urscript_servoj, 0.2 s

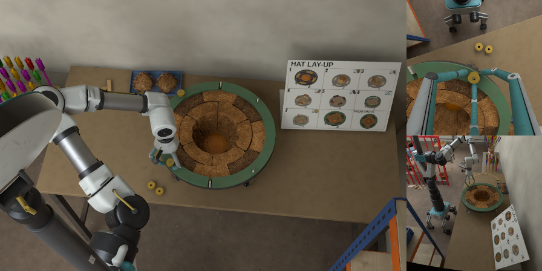R joints 124 23 91 131 -103 -63 -115, 47 -514 139, 1 0 -100, 82 -58 1, 37, tips 0 -25 199, 22 12 200, -22 13 200. Torso joints 309. Base. Camera -336 156 1748, 17 -44 -88, -95 -31 -2
servoj([2.1610, 0.3989, 1.5810, 2.2850, -1.8028, -1.1072, -2.0123])
rq_move(200)
set_thumb([0.000, -0.025, 0.199])
set_index([0.022, 0.012, 0.200])
set_middle([-0.022, 0.013, 0.200])
set_torso([0.309])
set_base([0.000, 0.000, 0.0000])

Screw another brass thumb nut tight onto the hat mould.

servoj([2.2486, 0.3884, 1.5931, 2.2928, -1.8463, -1.0160, -2.6379])
set_middle([-0.021, 0.013, 0.200])
set_base([0.000, 0.000, -0.0002])
